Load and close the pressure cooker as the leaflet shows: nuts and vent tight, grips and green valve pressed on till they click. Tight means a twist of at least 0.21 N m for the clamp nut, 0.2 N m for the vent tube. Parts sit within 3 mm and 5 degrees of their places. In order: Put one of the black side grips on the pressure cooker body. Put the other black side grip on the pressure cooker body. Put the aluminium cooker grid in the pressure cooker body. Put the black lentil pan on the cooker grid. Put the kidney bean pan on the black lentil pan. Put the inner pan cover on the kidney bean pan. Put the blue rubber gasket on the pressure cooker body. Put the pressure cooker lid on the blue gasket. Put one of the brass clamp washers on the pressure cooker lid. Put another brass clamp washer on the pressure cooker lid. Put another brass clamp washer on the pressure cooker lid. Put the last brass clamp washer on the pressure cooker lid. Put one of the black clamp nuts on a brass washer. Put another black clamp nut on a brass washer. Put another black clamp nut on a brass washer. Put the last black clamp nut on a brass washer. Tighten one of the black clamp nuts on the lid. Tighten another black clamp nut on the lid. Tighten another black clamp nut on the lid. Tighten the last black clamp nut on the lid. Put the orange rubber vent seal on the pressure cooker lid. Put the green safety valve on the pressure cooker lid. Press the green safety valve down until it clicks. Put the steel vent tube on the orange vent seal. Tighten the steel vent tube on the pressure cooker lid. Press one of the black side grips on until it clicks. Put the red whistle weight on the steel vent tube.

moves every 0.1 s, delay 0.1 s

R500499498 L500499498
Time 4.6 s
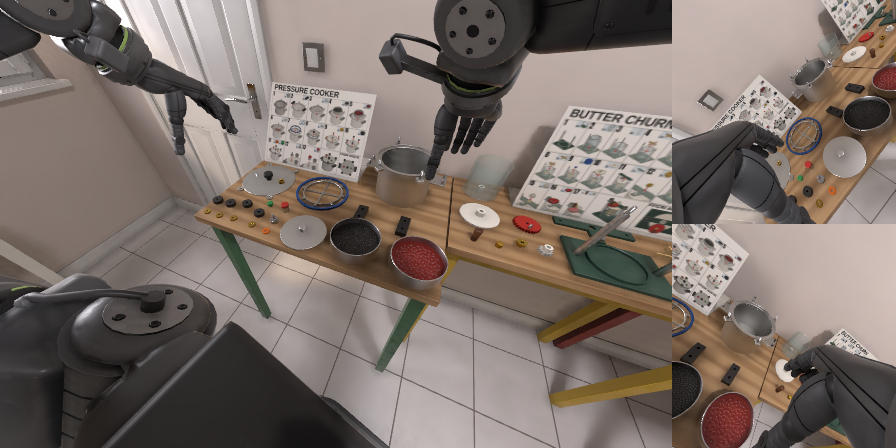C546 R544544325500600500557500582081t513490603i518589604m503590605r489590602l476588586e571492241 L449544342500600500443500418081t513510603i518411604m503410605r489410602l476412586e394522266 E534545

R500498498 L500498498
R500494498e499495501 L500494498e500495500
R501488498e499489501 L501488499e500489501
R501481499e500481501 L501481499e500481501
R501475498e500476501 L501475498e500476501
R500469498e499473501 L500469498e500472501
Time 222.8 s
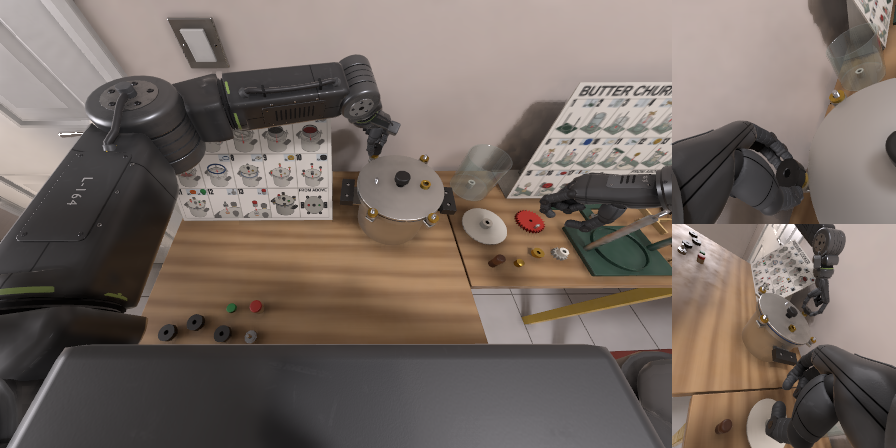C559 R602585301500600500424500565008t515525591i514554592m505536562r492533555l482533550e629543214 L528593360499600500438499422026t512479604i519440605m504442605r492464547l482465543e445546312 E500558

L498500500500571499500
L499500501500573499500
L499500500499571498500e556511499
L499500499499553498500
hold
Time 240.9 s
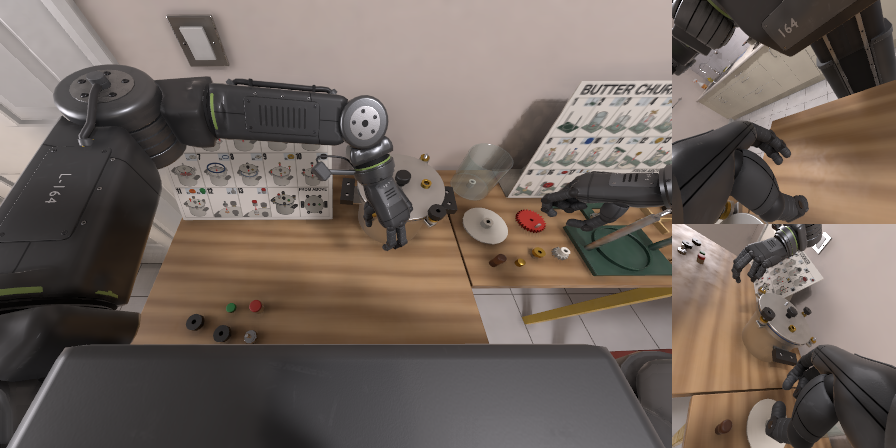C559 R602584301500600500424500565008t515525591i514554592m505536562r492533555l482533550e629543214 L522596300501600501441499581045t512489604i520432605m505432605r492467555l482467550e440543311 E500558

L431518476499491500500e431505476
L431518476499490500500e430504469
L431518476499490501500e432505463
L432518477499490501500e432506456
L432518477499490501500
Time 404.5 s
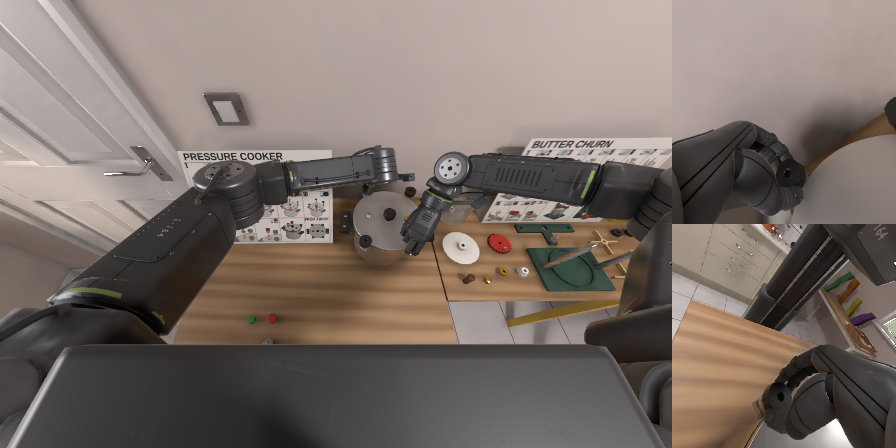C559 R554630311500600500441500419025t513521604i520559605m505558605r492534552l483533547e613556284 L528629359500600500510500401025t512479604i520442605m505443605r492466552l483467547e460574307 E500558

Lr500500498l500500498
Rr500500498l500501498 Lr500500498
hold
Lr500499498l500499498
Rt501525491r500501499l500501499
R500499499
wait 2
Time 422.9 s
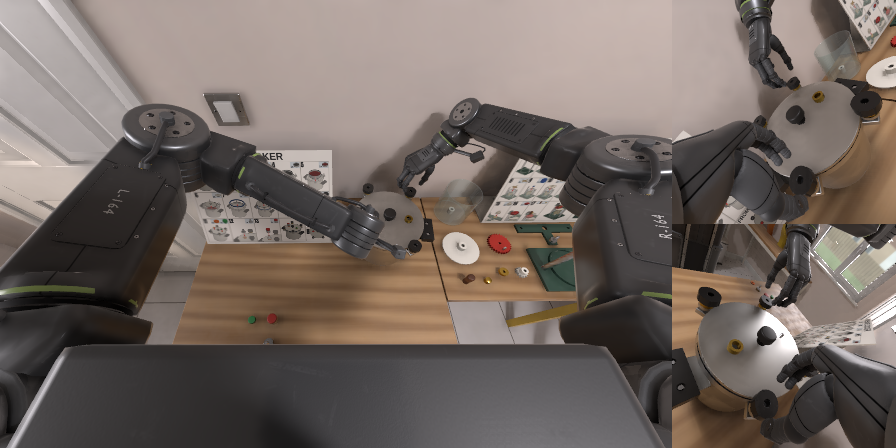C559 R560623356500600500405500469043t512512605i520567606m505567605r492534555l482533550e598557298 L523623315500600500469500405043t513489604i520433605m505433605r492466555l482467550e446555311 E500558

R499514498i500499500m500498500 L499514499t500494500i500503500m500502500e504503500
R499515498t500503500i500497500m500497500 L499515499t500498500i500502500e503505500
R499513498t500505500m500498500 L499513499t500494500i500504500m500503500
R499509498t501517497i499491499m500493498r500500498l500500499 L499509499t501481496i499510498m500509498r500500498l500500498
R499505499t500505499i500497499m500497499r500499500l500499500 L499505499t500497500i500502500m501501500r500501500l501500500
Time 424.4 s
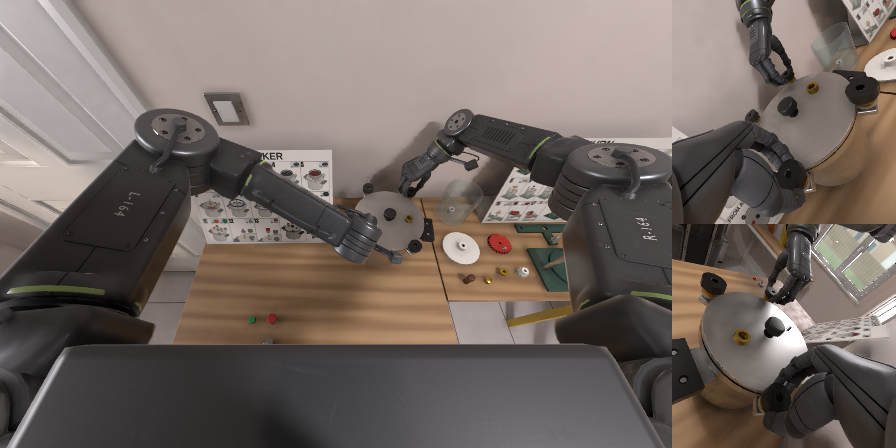C559 R560630356501600500405500469026t513520604i520558605m505557605r492534555l482533550e596560298 L523629315500600500469500405026t513481604i520442605m505443605r492466555l482467550e448556311 E500558

Rt504536483i497478492m499482492l501500498 Lt504464484i497521493m500517493l501499498
Ri497477492r500500498 Lr500500498
Rt505534484i497478492r500500498l500500498 Lr500500498l500500498
Rt504533485i497479493m501485493r500500498l500500498 Lt503467486i496519493m499516493r500500498l500500498
Rt504530488i498481494m501487495r500500498 Lt502471489i497516495m499513495r500500498
Rt504527490i499483495r500500498l500500498 Lt501474491i497515496m499512496r500500498l500500498
Rt503526490m500488495r500500498 Lt501478493i498513496m499510496r500500498
R499498498500503500500t502523492i499485496m500490496r500501498l500501498 L499499498500504500500m499510496r500499498l500499498
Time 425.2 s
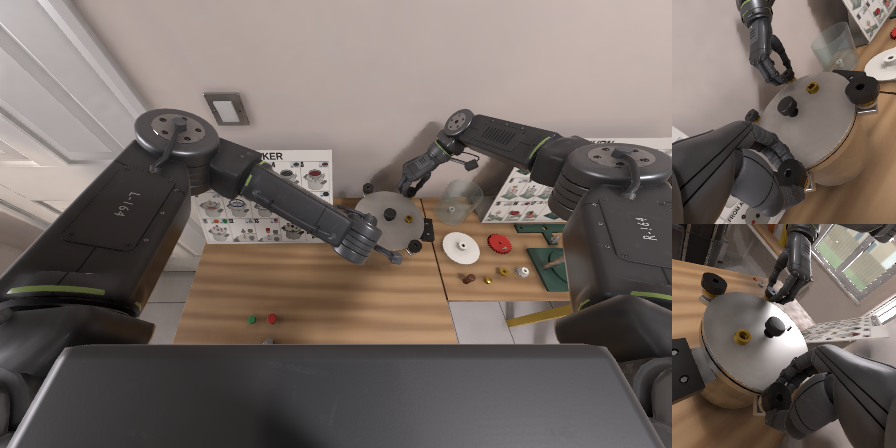C559 R560630356501600500405500469024t512521604i519558605m505556605r492534550l482533545e596560298 L523629315500600500469500405025t514480604i521443606m506444605r492466550l482466545e448556311 E500558

R500498497500510500500t502521493i499486496 L499499498500510500500t500482495i498511497m499508497
R500498497500516500500 L499499498500517500500t500487497i498509498m500506498
R500498497501521500500r499501499l500501500 L499499498500521500500t500485496i499510497r499499499
R500498498501522500500 L499499498500522500500t500479494i499513496m500509497
R500498498501523500500 L500499498500522499500t500472490i498517494m500512495e482499498
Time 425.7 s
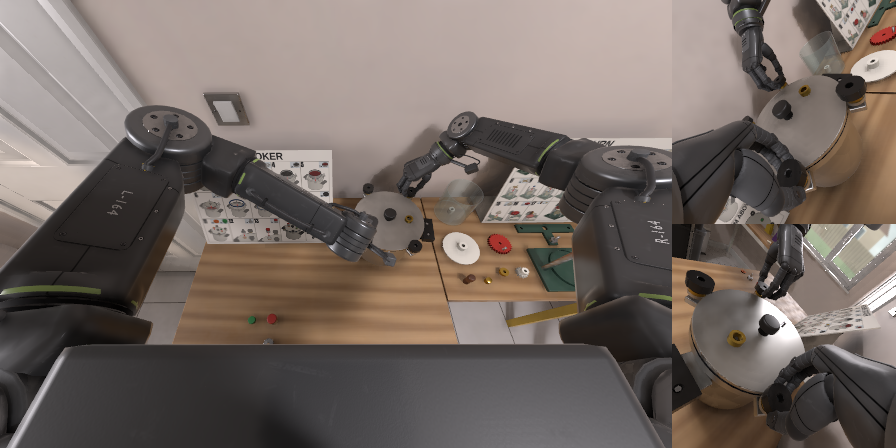C559 R560630356501600500402501482024t510521604i520557605m505557605r492535548l482534543e600560296 L523629315500600500456500410026t515481604i520442606m505444605r492465548l482465543e445555311 E500558

R500498499500523501500t508522493r500501500 L500499498500523499500t501465485i497521492m500516493r500499500
R500498499500523501500 L501499497500523499500t500465484i497522492
R500498499500519501500 L500499497500520500500
Rt510521494 Lt498467485m500513494
R500498498501506500500 Lt497470488i500519494m500512495
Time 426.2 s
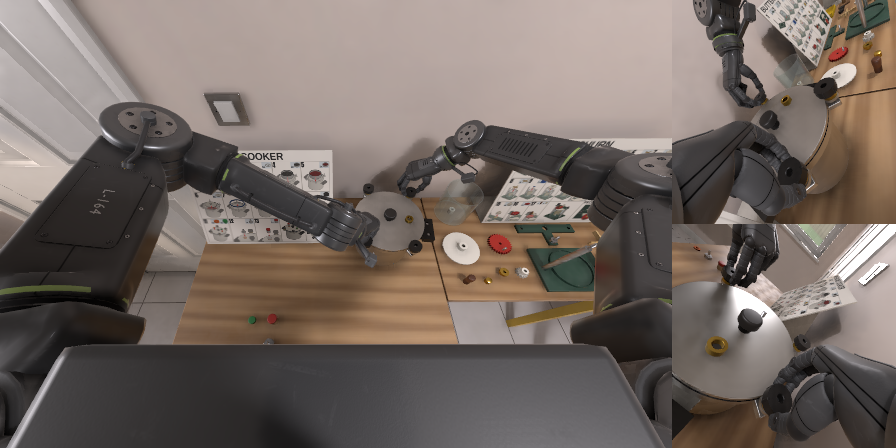C559 R560630356500600500401500512023t508521604i521557605m505557605r491536547l482535543e607558291 L523630315500600500432500427023t516479604i518442606m504445605r492464547l482465543e439553310 E500558

Rt512521494l500500499 Lt495473490i500517495m501510496
Lt494476491i500516495m501509496
Lt494478493i499515496m501508497
R500498497500502500500t512520494i497488497m500491497 L501499496500500499500t493481493i499513496m501506497
R500498497500505500500e499494502 L501499496500494500500t493482494
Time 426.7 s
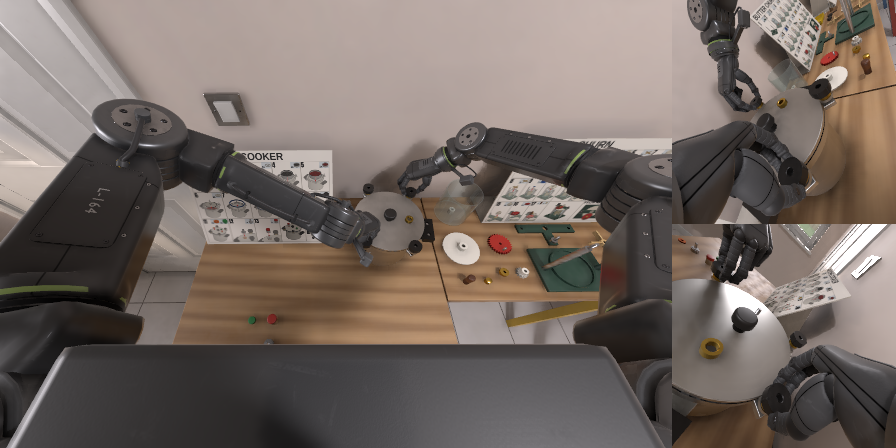C559 R560630356500600500401500517023t509520604i521557605m505556605r491536547l482535542e608558290 L523629315500600500428500430024t515479604i520441606m505445605r492464547l482465543e438553310 E500558

R500498497500509500500t513520494e502494499 L501499496500488500500t494483495m500506498
R500498497500512500500 L501499496500483500500t496479494i499515496m500507498
R500498497500512500500t513519495m500492497 L501499497500483500500t498474491i498517495m500510496
R500498497500509500500t513518495i497489496 L500499497500487500500t500472489i498517494m500511495
R499498497500506500500t512517495 Lt501473490
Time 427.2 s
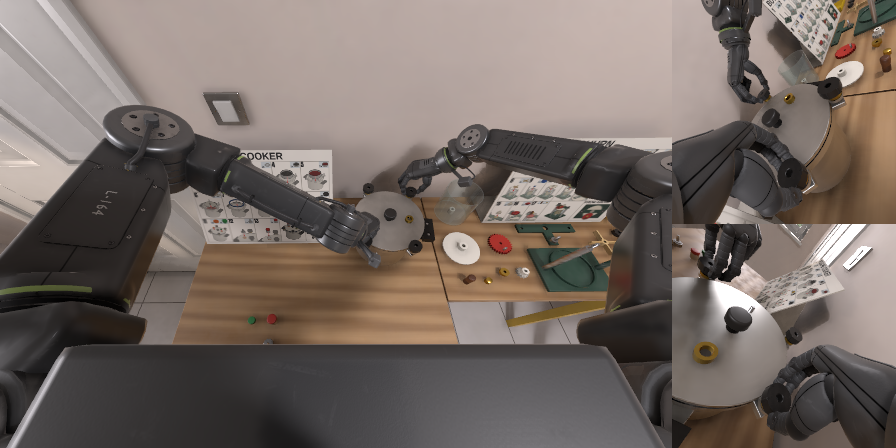C559 R560629356500600500404500527024t509520604i521557606m505556605r491536547l481535542e609555288 L523629315500600500440500420024t510480604i520442605m505444605r492464547l482465543e440555310 E500558

Rm499492497 Lt502475491i498516495m500511496
Rt513520494i497488497m499491497
Rt514525491i497485495m499489495 Li498515495m500510496
Rt514527490i497484495m500488495 Lt503477493m500509497
R499498498500496499500 Lt503479494i498514496m500508497
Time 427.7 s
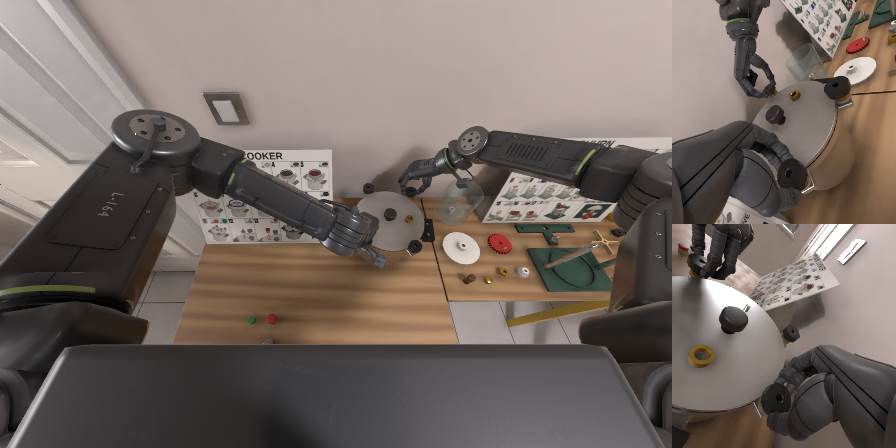C559 R560629356500600500405500531024t509520604i520557605m504556605r491536547l481535542e610555288 L523629315500600500445500416023t509479604i520443605m505444605r492464547l482465543e441556310 E500558

R499498497500488499500t515527490m500489496 Lt504480494i498513496
R499498497500481500500t515526491 Lt504481494
R499498497500478500500t514525491i498485495m500490496 Lm500507497
R499498497500481500500t506513497i499492498m500496498 Lt501490498i499506499m500504499
Rt497501500i501500500m500501500 Lt499500500i500500501m500500501
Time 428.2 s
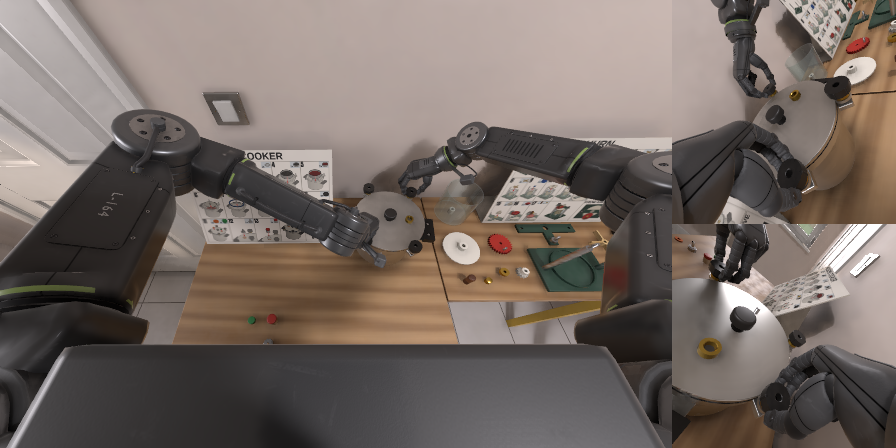C559 R560629356500600500401500515024t514520604i520557605m504554605r491536547l481535542e607557290 L523629315500600500445500416024t510480604i520443605m505445605r492464547l482465543e441556310 E500558

R498498496t496500500i500501500m500502500 Lt500501500i500499500m500499500
Rt497499499i500501500m500502500 Lt500501500i500499500m500498500
Rt499499499i500501500m500502500 Lt500502500i500498499m500498499
Rt499498500i500502500m500503500 Lt500502500i500498500m500498500
Rt500493500i500507500m501509500r500500501l501499502 Lt501507500i500492500m500492500r500500501l500500502
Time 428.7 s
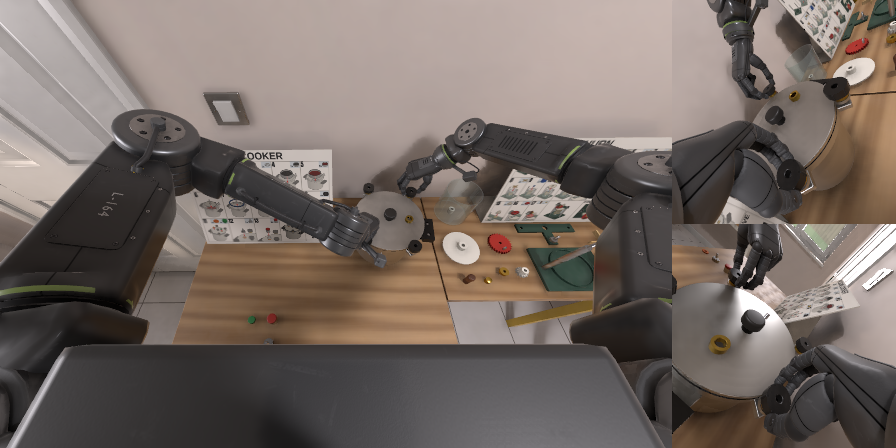C559 R560629356500600500400500505029t511517604i520560606m504558605r491536547l481535542e606558292 L523629315500600500445500417029t509482604i520440606m505441605r492464547l482465543e441556311 E500558

Rt501494500r500497503l501499504 Lt502506500i500494500m501492500r500502505l500501503
Rt501497500m501505500r500498505l500499503 Lt503504500m501495500r500501504l500502505
Rt501500500r500499503l500499505 Lt502501500
Rr500500502 Lr500500502l500500502
Rr500500502l501500503 Ll501500501
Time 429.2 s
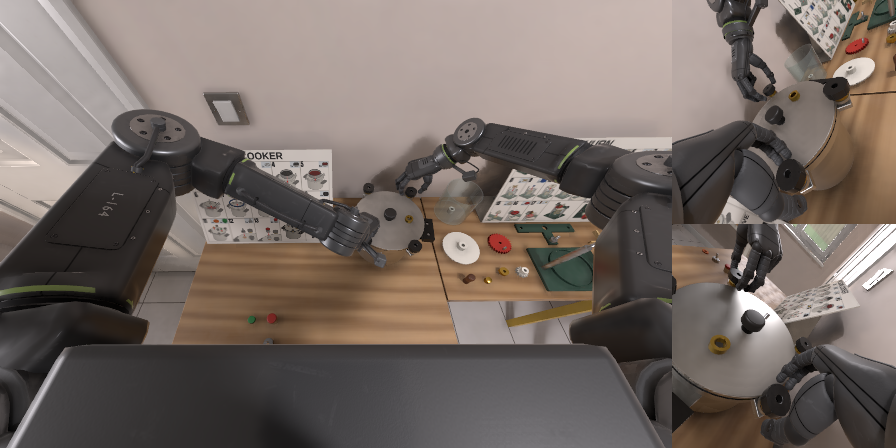C559 R560629356500600500400500505042t512512604i520566606m505566605r492534552l482533547e605558292 L523629315500600500445500416042t512488604i520434606m506433605r492465552l482467547e441556311 E500558

Lr500500502l501500501
Rr500500502 Lr500500502l500500501
Rr500500502l500500501 Ll500500502
hold
R499498499 L499498499r500500501
R499491498 L499491499r500501501
R499483497t501499500m500501500e501489501 L499483500i500499500m500499500
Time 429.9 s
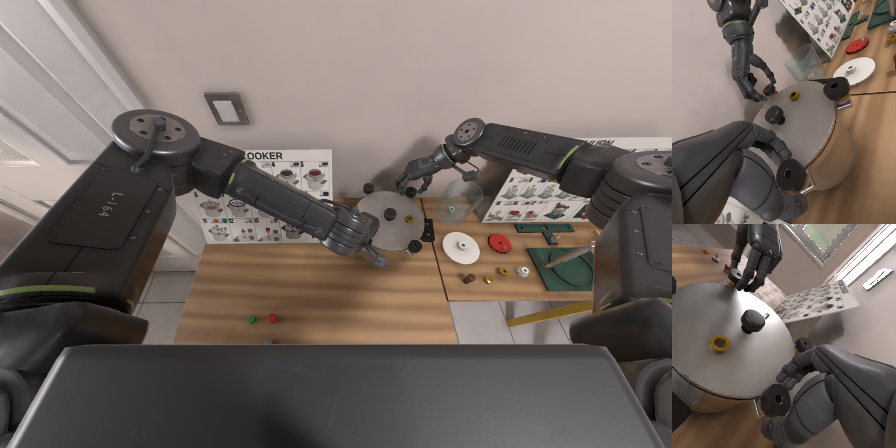C559 R560629356500600500400500505041t512512604i520567606m505566605r492534555l482533550e605558292 L523629315500600500445500416042t512488604i520434606m506434605r492466555l482467550e441556311 E500558

R499481494e504487498 L500481504
R498483488500499500500 L500484510
R497489477500497500500 L502489524500499500500
R495493466500494500500 L503493538500497500500
R494496455500489500500 L505495553500494500500
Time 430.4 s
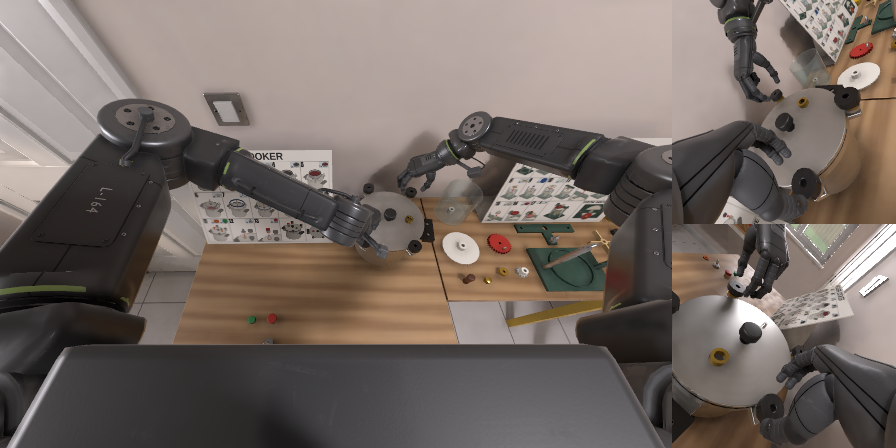C559 R559624353500600500400500504043t513512604i520567606m505567605r492534555l482533550e608554290 L523624318500600500445500416043t512488604i520433606m506433605r492467556l482467550e440552311 E500558

R494497448500483500500 L506496563500491499500e511496502
R494497447499479500500e515497483 L507495568501490499500
R494497447499477500500e512497486 L506495570501489499500
R493497447499477500500e510495488 L505495565501491500500
R493497446499477500500e510497487 L504497557501493500500
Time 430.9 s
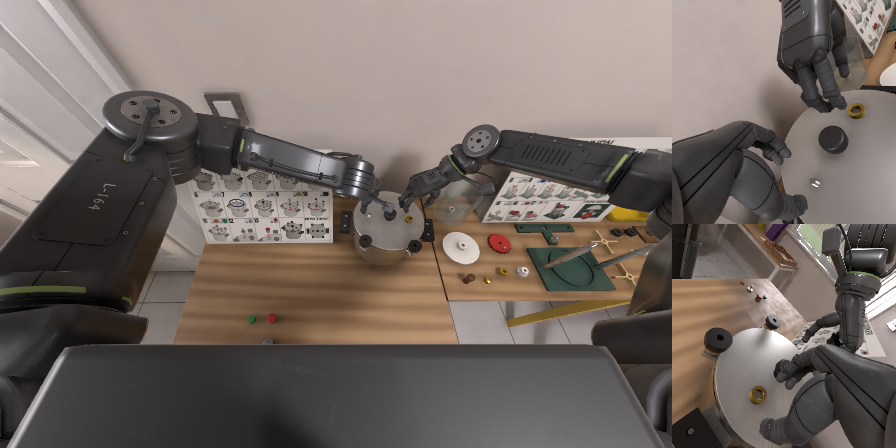C559 R557623335500600501401501483043t513512604i520567606m505567605r492534555l482533550e616552282 L526622342500600499454499411043t512488604i520433606m506433605r492467556l482467550e445551312 E500558

R493497447499481500500e511498485 L503500542
R493498450499486501500e511500484 L502502528
R495501460e509499487 L500503514
R496503472e506502490
R498503484
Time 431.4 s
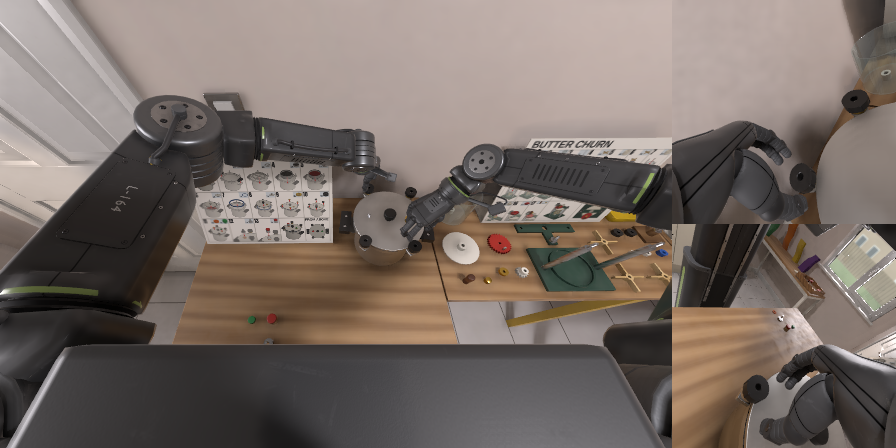C559 R555622315500600501408500460043t513512604i520567606m505567605r492534555l482533550e620551275 L528623359500600499460499409043t512488604i520433606m506433605r492467556l482467550e451552312 E500558

L499500500
R498501497
hold
hold
hold
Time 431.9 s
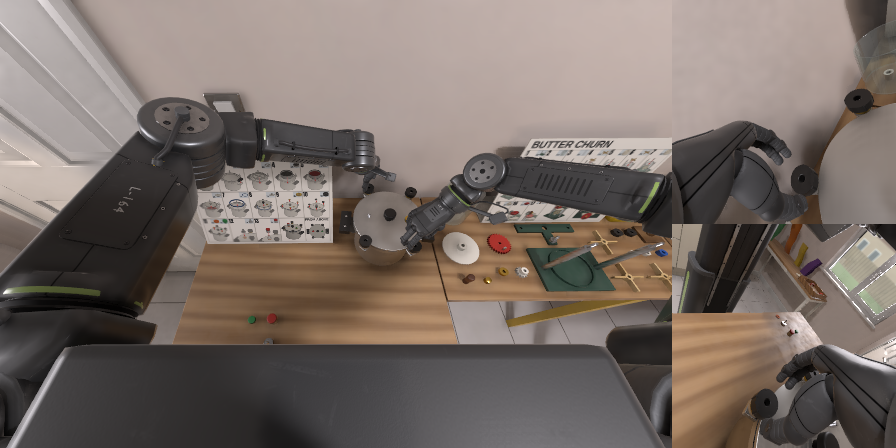C559 R554623311499600500409500459043t513512604i520567606m505567605r492534555l482533550e621552273 L528623360500600500460500408043t512488604i520433606m506433605r492467556l482467550e452553312 E500558

R499504498 L500504498
R498510497t500501500i500499499 L500510498i500501500
R498515498t500506500i499497500m500498500l500500499 L500515498t501494500i499503500m500503500r500500499l500500499
R499516498t500502500i500498500l501500500 L500516498t500498500r500499500
R499513499t500505500i500497500m500497500 L500513498t501494499i500504499m500504499
R499509499t501518496i499491498m500491498r500500498l500500499 L499509498t501482496i499510498m499509497r500500498l500500499
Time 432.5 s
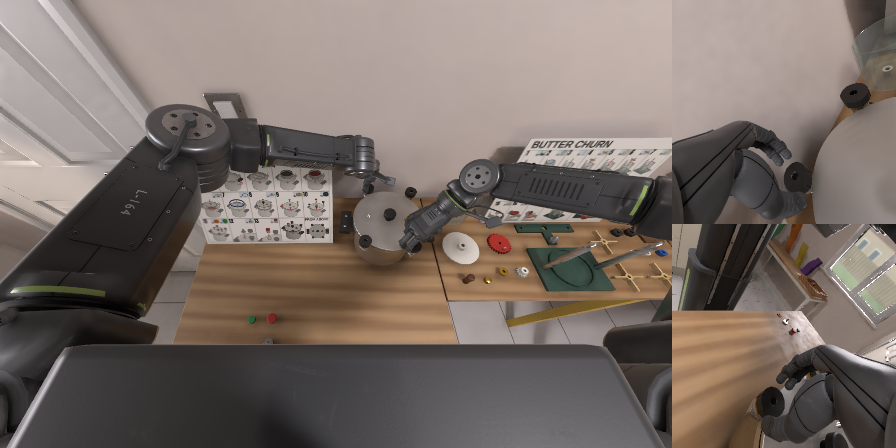C559 R554627311499600500409499460038t513515604i520564605m505566605r492534555l482533550e621553274 L528627360500600500460500408038t513485604i520435606m506435605r492466555l482467550e453555312 E500558

R499505499t500503500i500498500m500499500r500500501l499500500 L499505499t500496500i500503500m500503500r500501500l501500500
Rt499496501i500502501m500501501r500500501 Lt500504501i500498501m500498501r500500501
Rt499494501l500500501 Lt500506502i501497501l500500501
Rt500498500i500498500m500498500 Lt500503501i500502501m500502501
Ri500493500m500495500 Lt499500500i500505500m500505500
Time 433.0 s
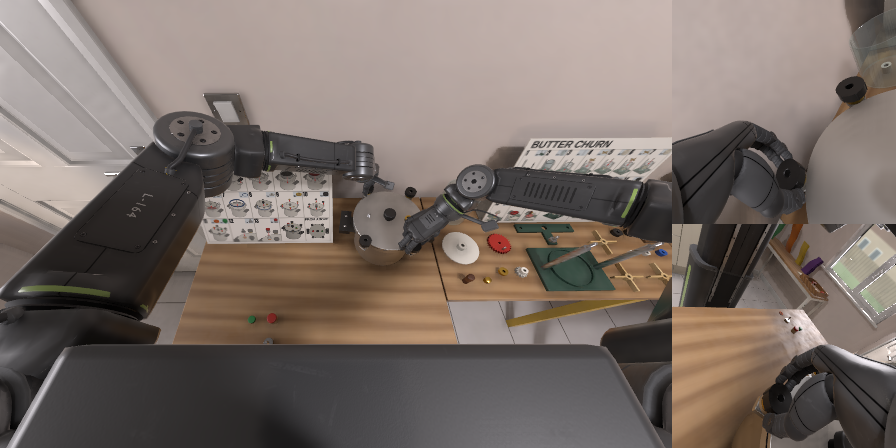C559 R554630311499600500409500459034t512516605i520563606m505563605r492534556l482533550e620555275 L528630360500600500460500408034t513484605i520438606m505437605r492466556l482467550e453557312 E500558

Rt500501500m500495500 Lt500498500i500507500m500505500
Ri500499500m500495500 Lm500505500
Rt500503500i500496499m500499500 Lt501484497i499509498m500506498r500500499l501500499
Rt501516496i499490497m500493497r500500498l501500498 Lt503470490i498516495m499513495r500500497l501500498
Rt503529491i498483495m500487495 Lt504462482i497521491m499518491
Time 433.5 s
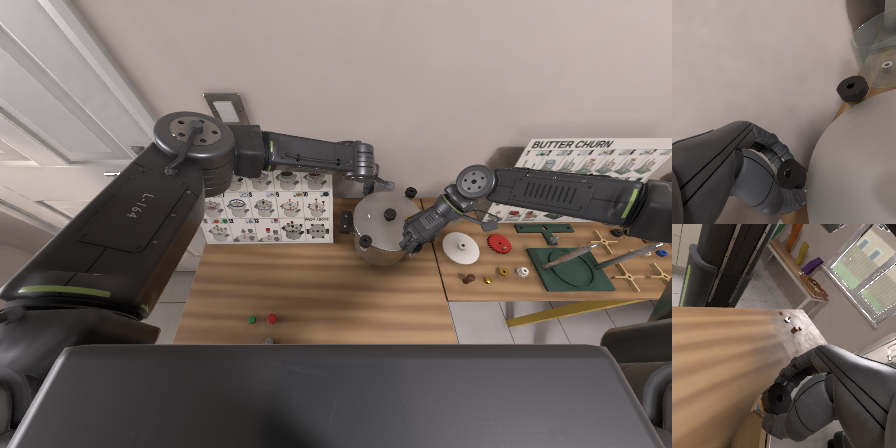C559 R554630311499600500409499460030t513517605i520559606m505559606r492534556l482533550e621554275 L529630360500600500460500408027t513482605i520442606m505442606r492466556l482467550e453557311 E500558

Rt504536484i497478492m499482492r500500497l501500498 Lt504464483i497520492m499517492l500500498
Rl500500498 Lt504464483i497522492m500518492r500500498l500500498
Rt504536484i497477492m499482492r500500498 Lt504465484r500500498
Rr500500498l500500498 Lt503468486i497520493m500516493r500500498l501500498
Rt503533485i497478492m501484493r500500498 L499498498t502471489i497518495m499514495r500500498
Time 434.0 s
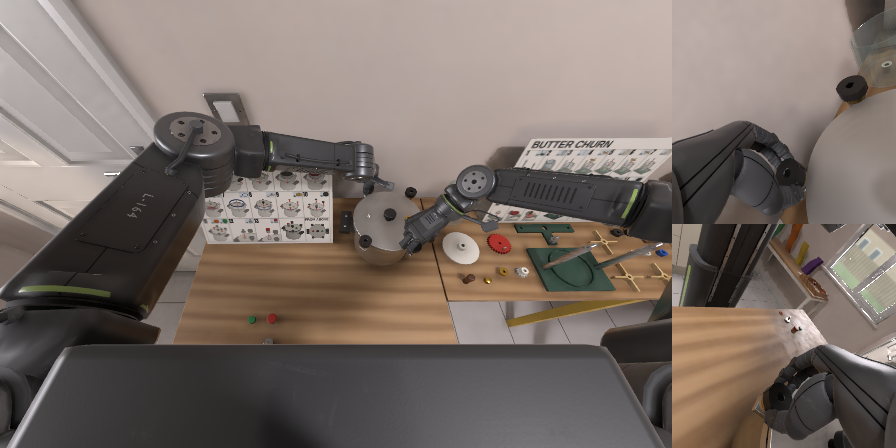C559 R554630311499600500409499460024t513521604i520557605m504556605r492534552l482533547e621555275 L528630360500600500460500408024t513479604i521443606m506443605r492466552l482467547e453557311 E500558

Rt503530488i497482494m502487495r500500498l501501498 Lt501475492i498515496m499511496r500500498l500500498
Rt502525491i496484495m501489496r500500498 Lt501478493i499514496m500510496r500500498
Rt501522492i496485495m500490496r500500498l500500498 Lt500481495i498513497m500509497r500500498l500499498
Rt500519494i497487496m500491497r500501498l500500498 Lt500484496i498511497m500507498r500499498
Rt501517495m500492497 Lt500485496
Rl500501499 L499498498l500499499
Ri498487496m500493497r500501499 Lr499499499
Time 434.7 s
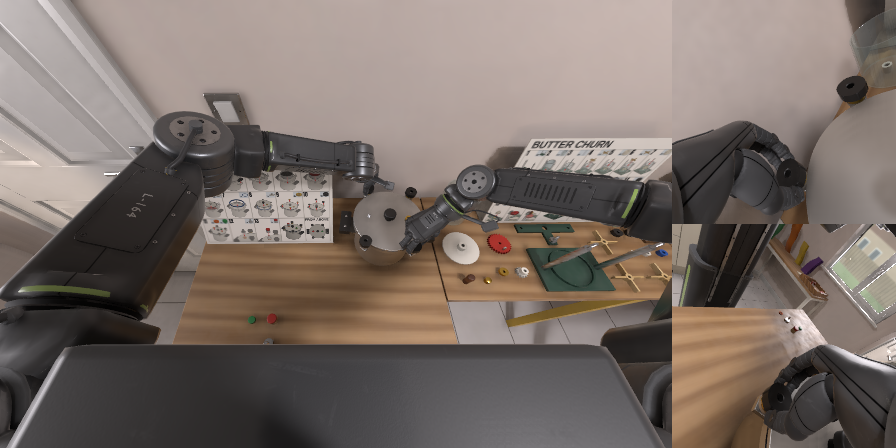C559 R554630311499600500409499460025t513520604i520558606m504557605r492535548l482534543e621554275 L528630359500600500460500408025t513480605i521442606m505443606r492465548l482465543e453557311 E500558

Rt501519495i498486496m501491497 Lt500481494i498513496m500509496
Rt501524492i498484495m501489496 Lt501480494i498514496m500510496
Rt502528490i498481494m500487495r499501499 Lt501479494r500499500
Rt502529489 Lt501477492i498515495m500511495
hold
R499499498500503499500t502526490i496483494m500488495 L499498498500504499500i497515495m500511496
R499499498500509499500t501524492m500489496 L500498498500510499500t501476492i497516495
R499499498500514500500t501522493i496484495m500490496 L499498498500515500500t501474491m500512496
R499499498500518500500t502521494i497486496m500491497 L499498498501519500500
